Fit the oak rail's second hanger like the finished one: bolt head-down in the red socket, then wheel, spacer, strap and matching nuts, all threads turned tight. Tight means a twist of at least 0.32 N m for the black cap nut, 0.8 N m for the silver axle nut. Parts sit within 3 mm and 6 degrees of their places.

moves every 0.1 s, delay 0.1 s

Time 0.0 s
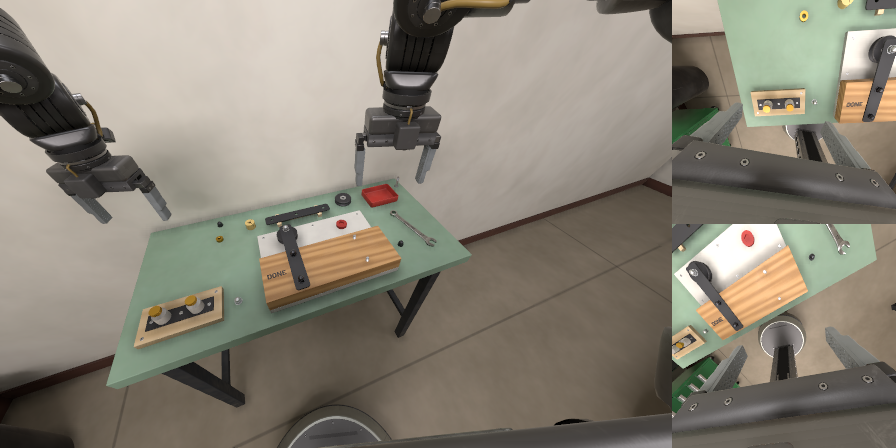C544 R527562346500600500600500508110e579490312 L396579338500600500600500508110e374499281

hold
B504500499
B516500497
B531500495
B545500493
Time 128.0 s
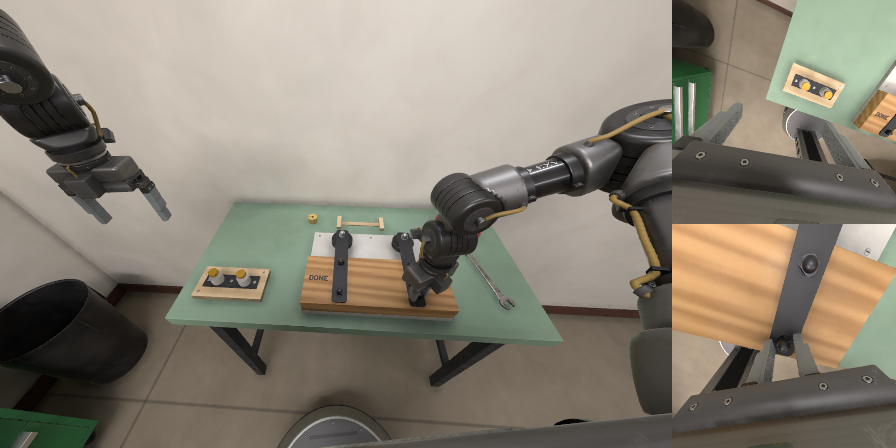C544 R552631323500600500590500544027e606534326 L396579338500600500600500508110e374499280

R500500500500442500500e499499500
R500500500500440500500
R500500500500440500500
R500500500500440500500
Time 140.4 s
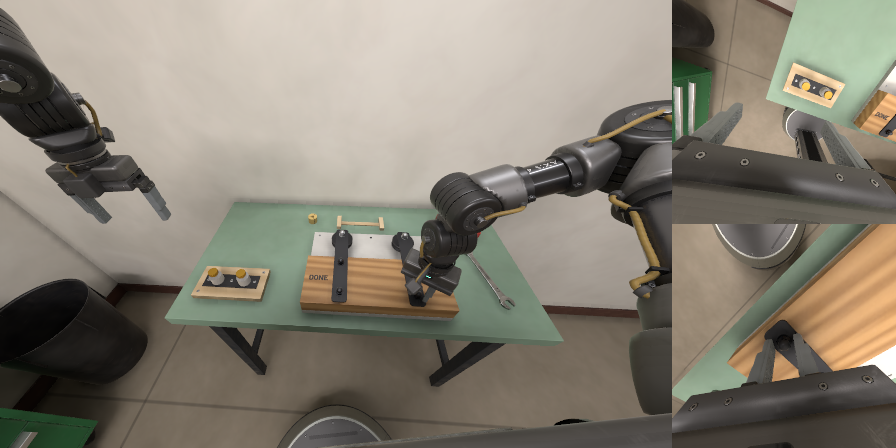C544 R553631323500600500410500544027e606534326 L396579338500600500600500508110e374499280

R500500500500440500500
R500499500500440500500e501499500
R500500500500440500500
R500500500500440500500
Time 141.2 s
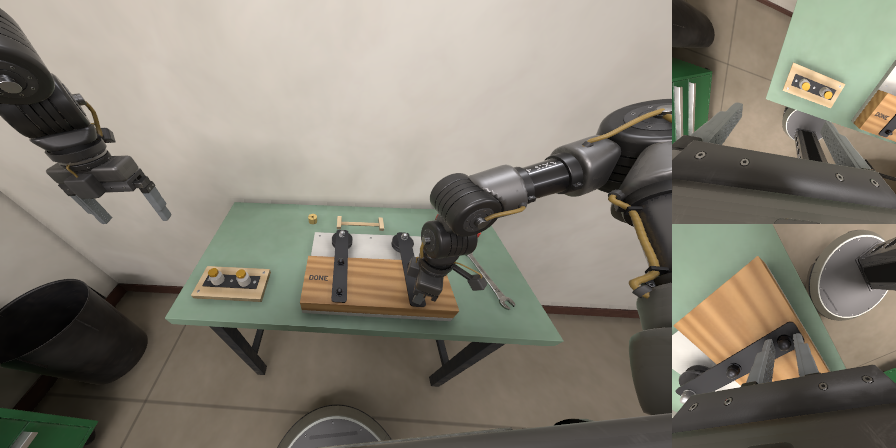C544 R552631323500600501472501404027e606534326 L396579338500600500600500508110e374499280

R501500500500440500500
R500500500500439500500
R500500499500443500482
R500500499500464500500e499498500
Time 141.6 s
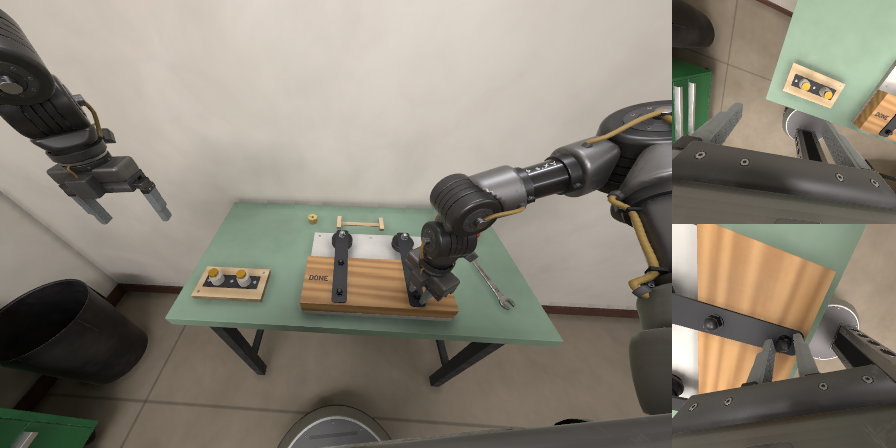C544 R553632323500600500547500412027e606535326 L396579338500600500600500508110e374499280

hold
hold
R501500500500504500500
R501500500500524500500
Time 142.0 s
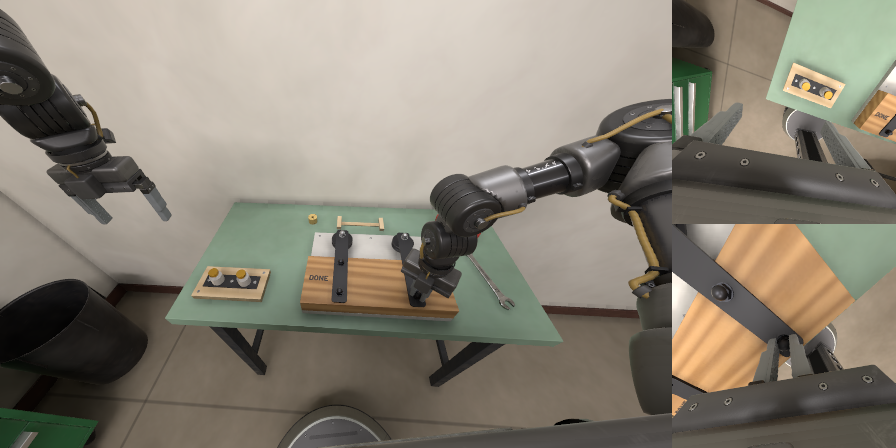C544 R553632323500600500580500439016e606534326 L396579338500600500600500508110e374499280

R501500500500546500500
R501500500500558500500
R501500500500560500500e501498499
R501500500500561500500
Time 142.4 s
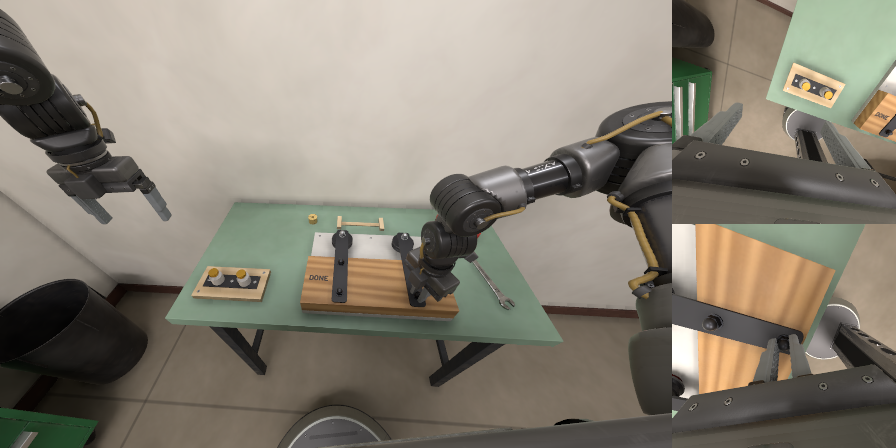C544 R553632323500600500546500411016e606535326 L396579338500600500600500508110e374499281

R501500500500561500500
R501500500500561500500e500499500
R501500500500560500500
R501500500500559500500
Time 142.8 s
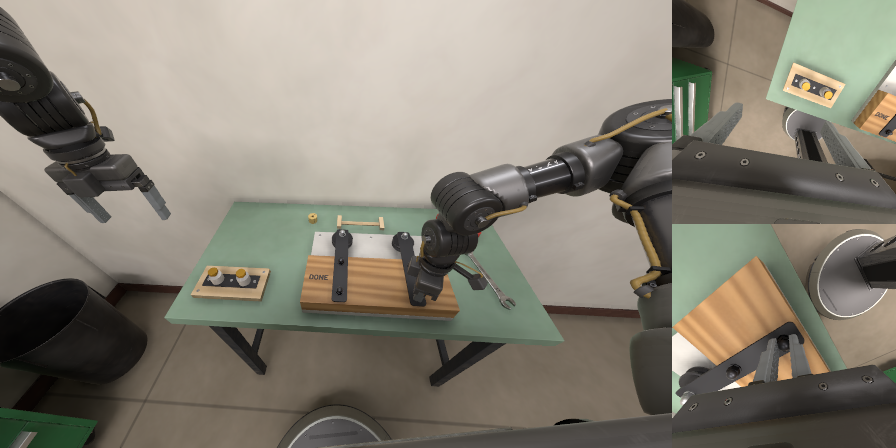C544 R553631323500600500451500413016e606534326 L396578338500600500600500508110e374498280

R501500500500560500500e499499500
R501500500500560500500
R501500500500560500500
R500500500500560500500
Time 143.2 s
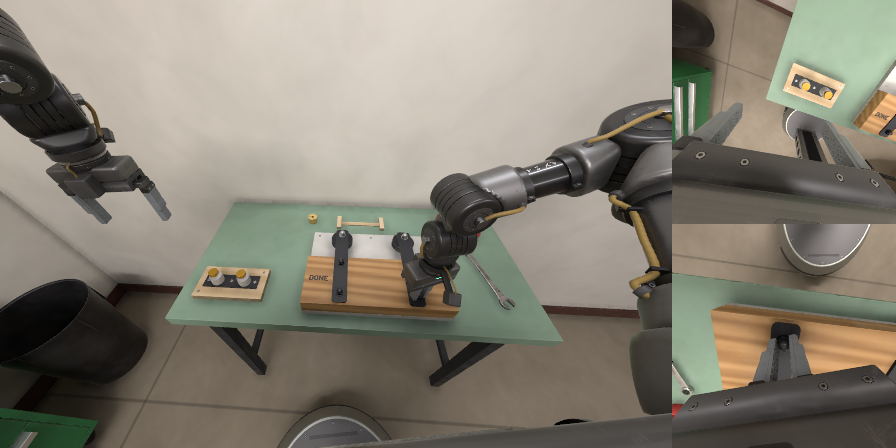C544 R553632323500600500402500481016e606534326 L396579338500600500600500508110e374499280

R500500500500561500500e498498500
R500500500500560500500
R500500500500560500500
R500500500500560499500
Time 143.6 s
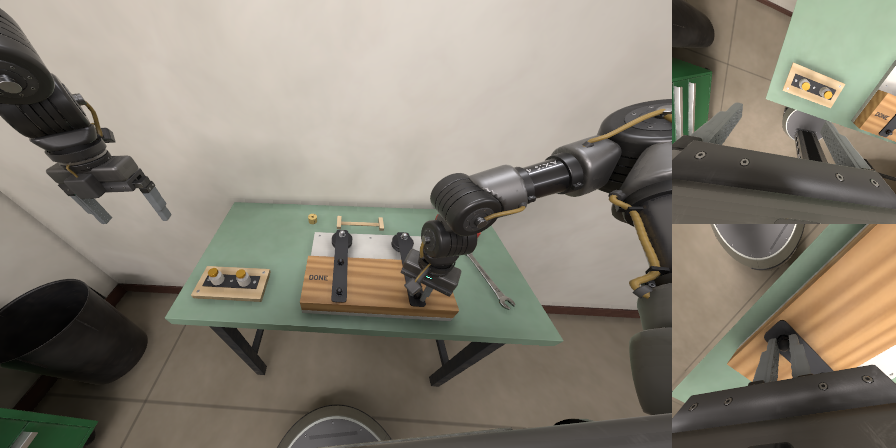C544 R552632323500600500416500554016e606534326 L396579338500600500600500508110e374499280

R500500500500560499500e499498501
R500500500500560500500
R500500500500560500500
R500500500500560500500e500499500
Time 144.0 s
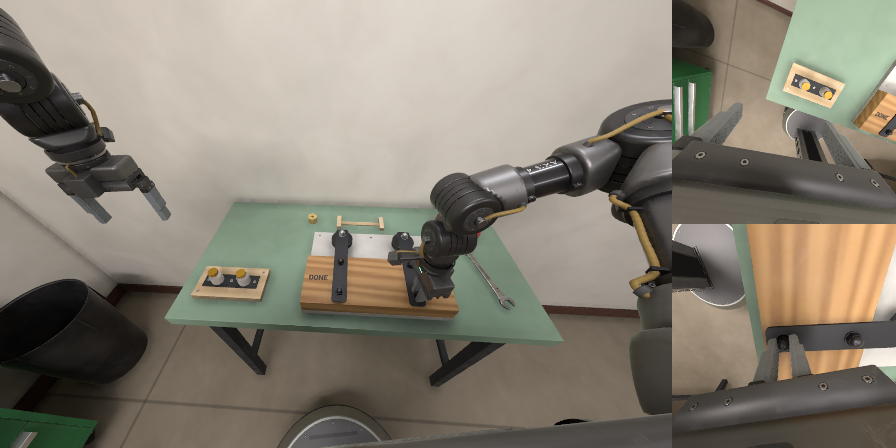C544 R552631323500600500488500599016e606534326 L396579338500600500600500508110e374499280

R500500500500561500500
R500500500500560500500
R500500500500556500511e499499500
R500500500500537500500
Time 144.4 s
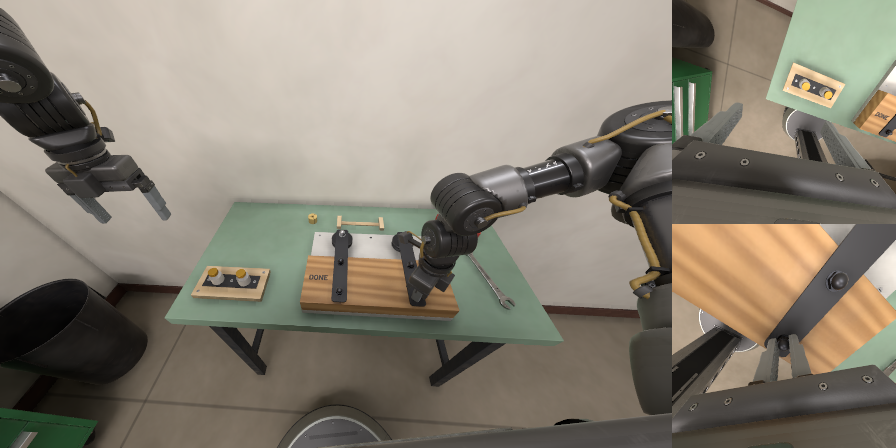C544 R553631323500600500575500566016e607535326 L396579338500600500600500508110e374499280

hold
hold
hold
hold
R500499500500477500500
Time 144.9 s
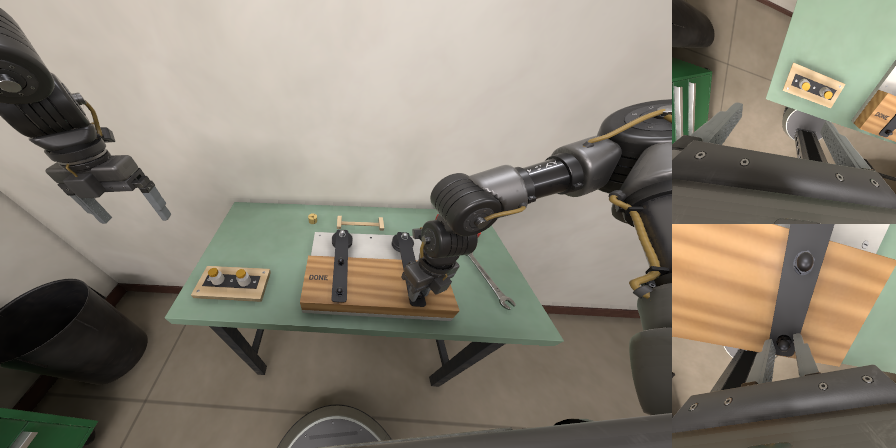C544 R553632323500600500592500538027e606534326 L396579338500600500600500508110e374499280

R500499500500454500500
R500500500500443500500
R501501499500442500500e500499500
R501500499500442500500
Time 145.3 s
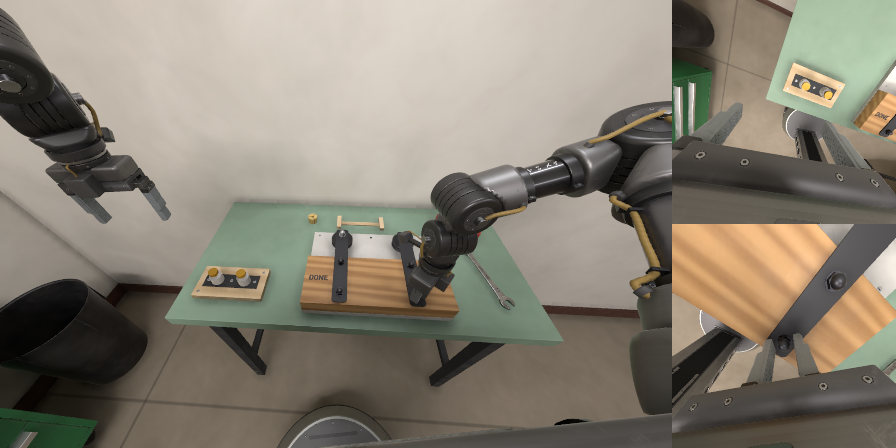C544 R552631323500600500560500580027e607535326 L396579338500600500600500508110e374499280

R500500500500442500500
R500500500500442500500e499499500
R500500500500442500500
R500499500500442500500
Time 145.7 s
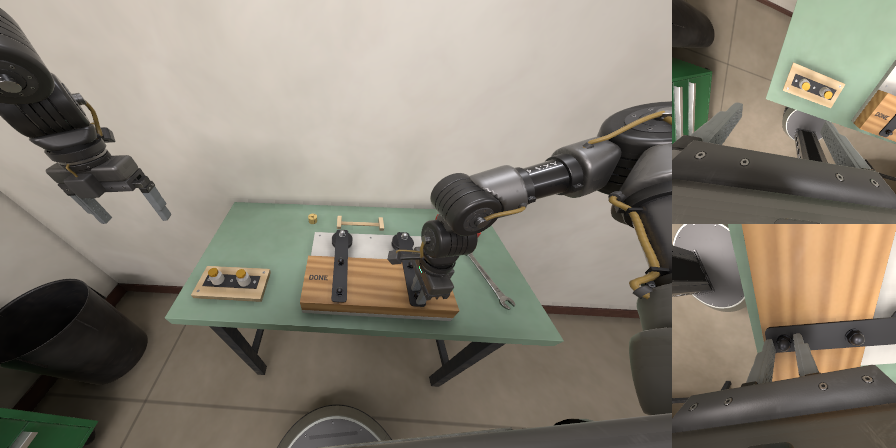C544 R553632323500600500481500598027e607534326 L396579338500600500600500508110e374499280

R500500500500442500500
R500500500500443500500e498498501
R500500500500443500500
R500500500500442500500
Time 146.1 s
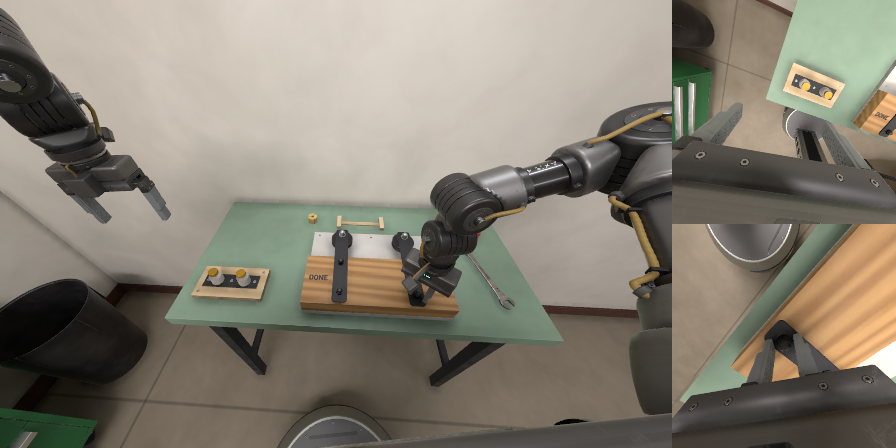C544 R553632323500600500415500552027e606535326 L396579338500600500600500508110e374499280

R500500499500442500500
R500500500500441500500e499498500
R500500500500442500500
R500500500500443500500
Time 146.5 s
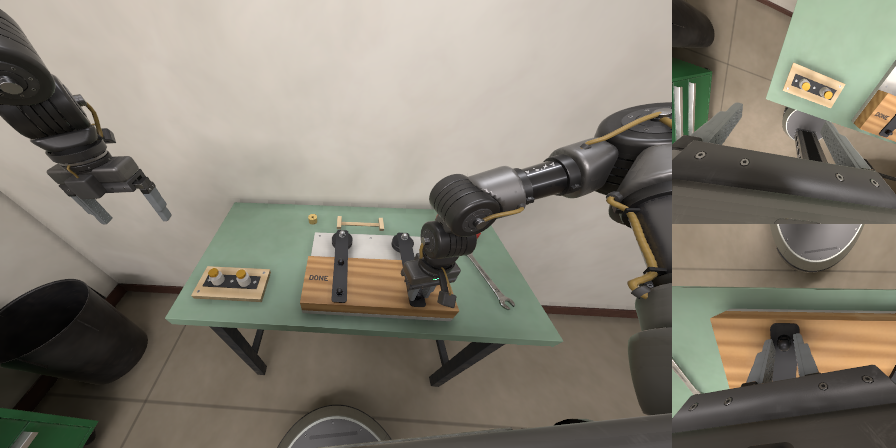C544 R553632323500600500404500471027e606535326 L396579338500600500600500508110e374499280

R500499500500442501500
R500500500500442500500e500498500
R501500499500446500482
R500500500500465500500
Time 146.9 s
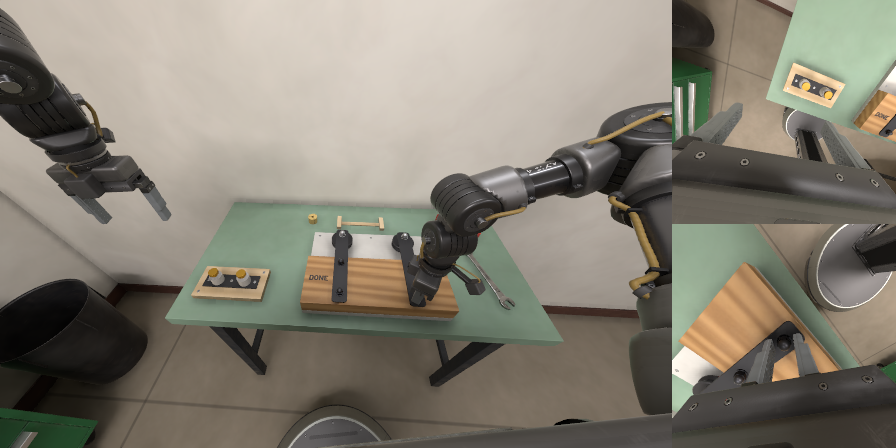C544 R553632323500600500448500414027e606535326 L396579338500600500600500508110e374499280

hold
R500500500500498500500
hold
hold
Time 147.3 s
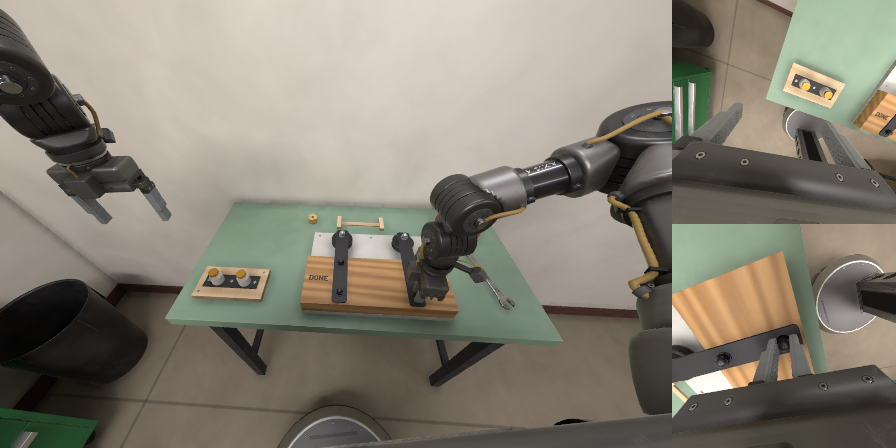C544 R553632323500600500487500401016e606535326 L396579338500600500600500508110e374499281

R500500500500504500500
R500500500500522500500
R500500500500543500500
R500500500500554500500e499498500
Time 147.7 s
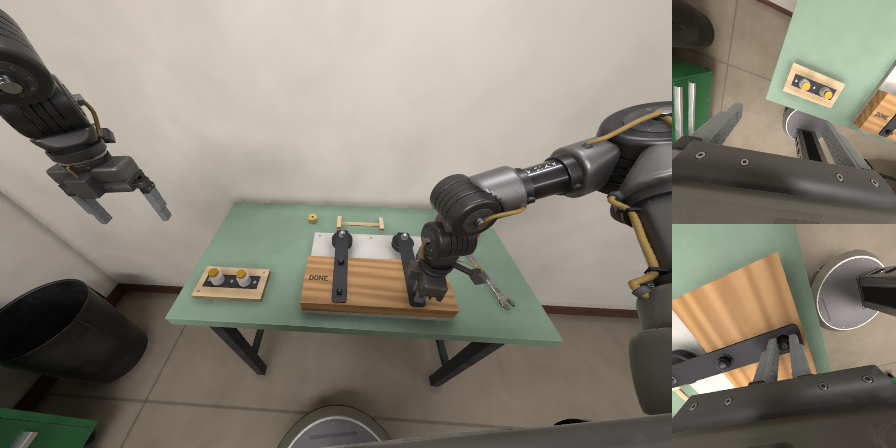C544 R553632323500600500475500403016e606535326 L396579338500600500600500508110e374499281

R500500500500555500500
R500500500500555500500
R500500500500555500500e500500500
R500500500500556500500
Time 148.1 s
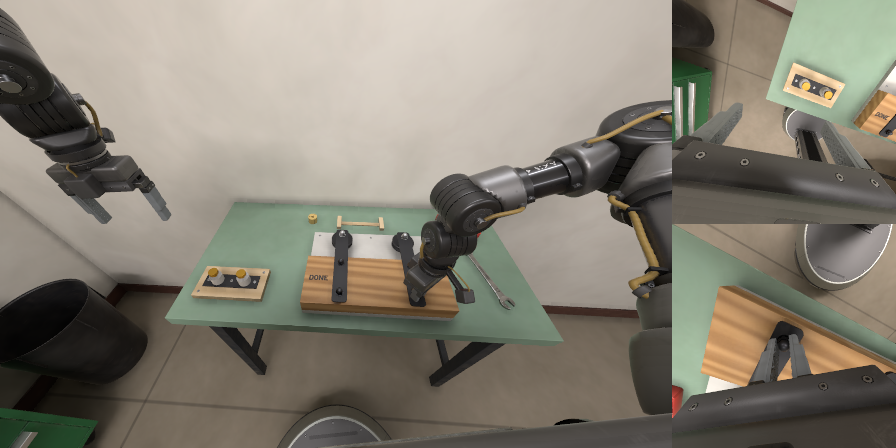C544 R553632323500600500414500450016e606535326 L396579338500600500600500508110e374499280

R500500500500555500500
R500500500500556500500e500499500
R501500500500556500500
R501500500500555500500
